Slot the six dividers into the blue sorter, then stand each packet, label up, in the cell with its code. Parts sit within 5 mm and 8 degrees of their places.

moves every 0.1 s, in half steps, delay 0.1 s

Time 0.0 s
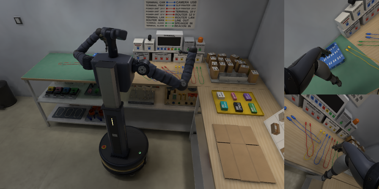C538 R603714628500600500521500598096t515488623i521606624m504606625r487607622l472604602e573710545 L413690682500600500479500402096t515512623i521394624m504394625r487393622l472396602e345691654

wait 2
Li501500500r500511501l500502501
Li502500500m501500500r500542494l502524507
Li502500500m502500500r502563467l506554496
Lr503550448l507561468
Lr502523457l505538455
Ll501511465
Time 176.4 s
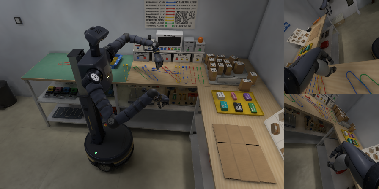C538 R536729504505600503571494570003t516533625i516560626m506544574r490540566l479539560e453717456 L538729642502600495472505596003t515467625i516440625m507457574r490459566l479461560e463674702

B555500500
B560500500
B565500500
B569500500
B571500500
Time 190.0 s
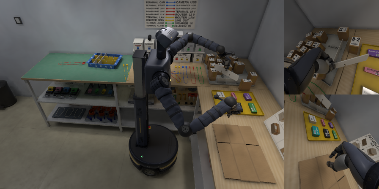C538 R647729478505600502577494564003t516533625i516560626m506544574r490540566l479539560e561717437 L686719612505596473419488443000t515458625i517445626m507455563r490458556l478459551e605663669

L461498475500540500500
L461498475498538501500
L462498476498538501500
L461496475500538500500
L461498475500538500500
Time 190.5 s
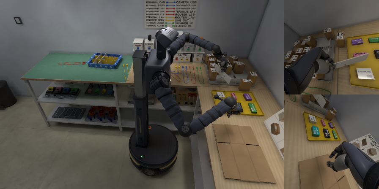C538 R647729478505600502577494564003t516533625i516560626m506544574r490540566l479539560e561717437 L675719606495596473404488475000t515458625i517445626m507455563r490457555l478458550e600665675

L461498475500540500500e486500511
L462498476500540500500
L464496475500536500500
L466496479498532501500
L473498483498526501500
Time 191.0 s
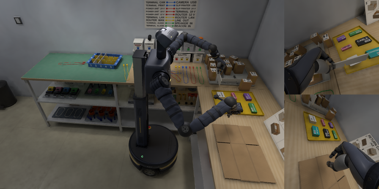C538 R647729478505600502577494564003t516533625i516560626m506544574r490540566l479539560e561716437 L665718599487596477401489509000t515458625i517445626m507455563r490457555l478458550e596666677

L482500490500518500500
L491500494
hold
hold
hold
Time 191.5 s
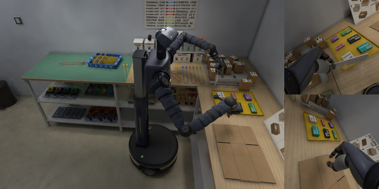C538 R647729478505600502577494564003t516533625i516560626m506544574r490540566l479539560e561716437 L661718597484596479403488520000t515458625i517445626m507455563r490457555l478458550e596667677

B500500502
B500500508
B500500516
B500500525
L499498503 B500500534
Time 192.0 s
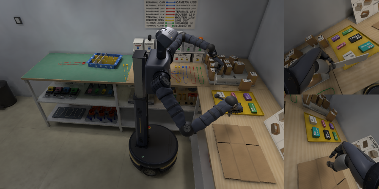C538 R651729483505600502574494567003t516533625i516560626m506544574r490540566l479539560e566716439 L660718603485596478402488516000t515458625i517445626m507455563r490457555l478458550e591666680

R500500504 L499498503 B500500542
L499500503 B500500549
L499500503 B500500556
B500500562
R501498502 B500500568
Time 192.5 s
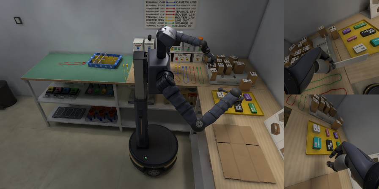C538 R663729509505600503560494580003t516533625i516560626m506544574r490540566l479539560e588717450 L649718629489596475401488497000t515458625i517445626m507455563r490457555l478458550e567667692

L498500501 B500500573
B500500577
L498500501 B500500580
B500500582
Lt503490497i501512496 B500500584
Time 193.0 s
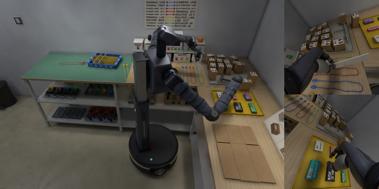C538 R671729552504600505535495593003t516533625i516560626m506544574r490540566l479539560e616716474 L624718663497596473406488469000t515458625i517445626m507455563r490457555l478458550e527667700

B500500585
B500500585
B500500584
B500500581
B500500578
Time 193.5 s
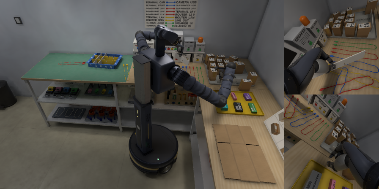C538 R666729599502600505505495600003t516533625i516560626m506544574r490540566l479539560e637716507 L587718690505596474419488442000t516459625i516446626m507455563r490457555l478458550e484667695

B500500574
B500500570
B500500565
B500500558
B500500551
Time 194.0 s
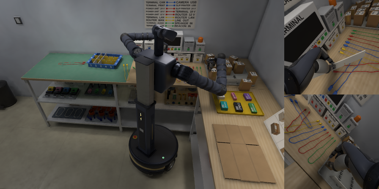C538 R651729634501600506480495598003t516533625i516560626m506544574r490540566l479539560e647716538 L552718702512596476436488424000t516459625i516446626m507455563r490457555l478458550e451667682

R501500497 B500500544
L502498499 B500500536
B500500528
R502500499 B500500519
L503500498 B500500511
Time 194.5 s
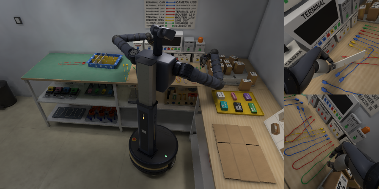C538 R641729650500600506468495595003t516533625i516560626m506544574r490540566l479539560e648716554 L534718705515596477446488416000t516459625i516446626m507455563r490457555l478458550e436667673

R502500496 Lt501490496
hold
hold
hold
hold
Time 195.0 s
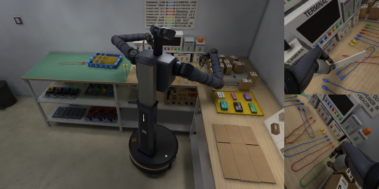C538 R641729650500600506467494594003t516533625i516560626m506544574r490540566l479539560e648716554 L534718705515596477447488416000t516459625i516446626m507455563r490457555l478458550e436667672

R515500493500504500500 L492486502500498500500
R535502488500508500500 L486466504500494500500
R561504477498514501500 L474440507500490500500
R582504469497520499500 L463422508502486499500
R598504464497524499500 L456408513502482499500
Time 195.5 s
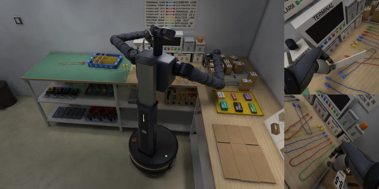C538 R653730646500600505477495597003t516533625i516560626m506544574r490540566l479539560e650715550 L529707707517596479453489412000t516459625i516446626m507455563r490457555l478458550e432665669

R602506464497526499500 L454404514500482500500
R604508463498526501500 L453404515501482502500
R604508463498524501500 L451404516501482502500e490480487
R605508464497524499500 L448410515500480500500e489478486
R603510465497526499500 L442420516502476499500
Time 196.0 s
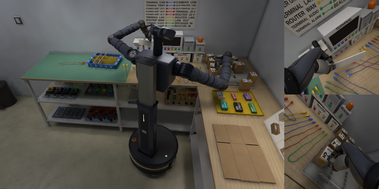C538 R680731636500600503500497600003t516533625i516560626m506544574r490540566l479539560e652711543 L516682711520596483469490405000t516459625i516446626m507455563r490457555l478458550e428661665

R602512464497526499500 L431444521503472501500
R602512464497526499500 L423466523501470502500
R599510466497524499500 L415484526501466502500
R591512468497522499500 L407494528503464501500
R569508475499516498500 L404500528503462501500
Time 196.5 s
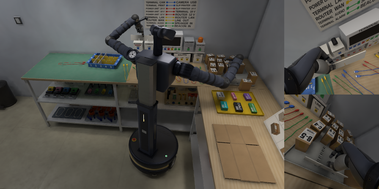C538 R707735626499600500522500598003t516533625i516560626m506544574r490540566l479539560e654707546 L495673717524597492498492400000t516459625i516446626m507455563r490457555l478458550e422665660

R544504485499510498500 L406502527503462501500
R522502494499506498500 L407500528504462502500
R506502499 L407500528504464502500
L407500528501464502500
L406500527501462502500
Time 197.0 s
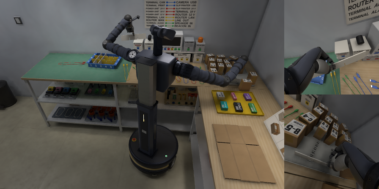C538 R713736624500600500527500596003t516533625i516560626m506544574r490540566l479539560e654705547 L470673725525597502531494405000t516459625i516446626m507455563r490457555l478458550e417671655

L407500528502462503500
L407502528502462503500
L409500527504462502500t500490497i502512496
L409500527504462502500
L407500528502462503500
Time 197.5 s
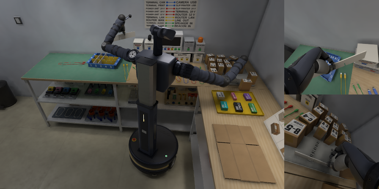C538 R713736624500600500527500596003t516533625i516560626m506544574r490540566l479539560e654705547 L445673733521597512562497422000t515460625i516447626m507455563r490457555l478458550e415674652

L407500528502462503500
L409500527502464503500
L410502529502464503500
L414510529502464503500
L420524526502466503500
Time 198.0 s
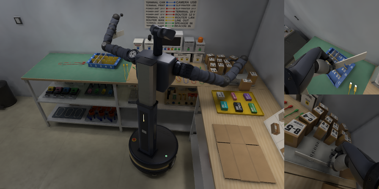C538 R713736624500600500527500596003t516533625i516560626m506544574r490540566l479539560e654705547 L420674740514597519585498447000t515460625i516447626m507455563r490457555l478458550e416673654

L431548521502472503500
L441568519502476503500
L448584518501478502500
L451594516501480502500
L454598514501480502500
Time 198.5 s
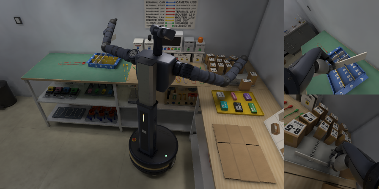C538 R713736624500600500527500596003t516533625i516560626m506544574r490540566l479539560e654705547 L404693746507597522594500467000t515460625i516447626m507455563r490457555l478458550e414676651

L456596513501480502500
L459592513501482502500
L462584511501484502500
L470564509501488502500
L480542505500492500500
